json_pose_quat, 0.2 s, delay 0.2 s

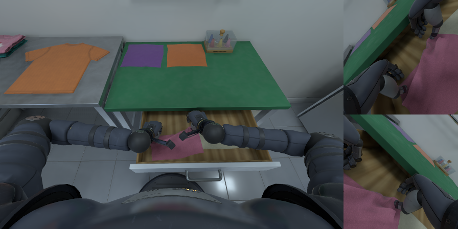R 432 -99 682, 16 4 -99, 96 23 16, 25, tips 15 26 124, 21 66 125, 4 67 125, -13 68 122, -27 69 109. L 375 69 671, 2 0 -100, -98 20 -2, 22, tips 15 -28 124, 21 -65 125, 4 -66 126, -12 -66 122, -27 -69 109. Base. Head 0 57. Camera 120 0 1265, 54 0 -84, 0 -100 0
{"right": {"position": [0.432, -0.099, 0.682], "rotation": [0.051, 0.618, 0.782, 0.064], "gripper": 0.025, "thumb": [0.015, 0.026, 0.124], "index": [0.021, 0.066, 0.125], "middle": [0.004, 0.067, 0.125], "ring": [-0.013, 0.068, 0.122], "little": [-0.027, 0.069, 0.109]}, "left": {"position": [0.375, 0.069, 0.671], "rotation": [0.008, -0.631, 0.775, -0.006], "gripper": 0.022, "thumb": [0.015, -0.028, 0.124], "index": [0.021, -0.065, 0.125], "middle": [0.004, -0.066, 0.126], "ring": [-0.012, -0.066, 0.122], "little": [-0.027, -0.069, 0.109]}, "base": [0.000, 0.000, 0.000], "head": [-0.002, 1.002]}

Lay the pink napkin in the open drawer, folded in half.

{"right": {"position": [0.413, -0.098, 0.689], "rotation": [0.031, 0.620, 0.783, 0.038], "gripper": 0.012, "thumb": [0.016, 0.034, 0.123], "index": [0.021, 0.063, 0.125], "middle": [0.004, 0.065, 0.125], "ring": [-0.013, 0.065, 0.122], "little": [-0.027, 0.067, 0.109]}, "left": {"gripper": 0.023, "index": [0.021, -0.066, 0.125], "little": [-0.027, -0.068, 0.109]}}
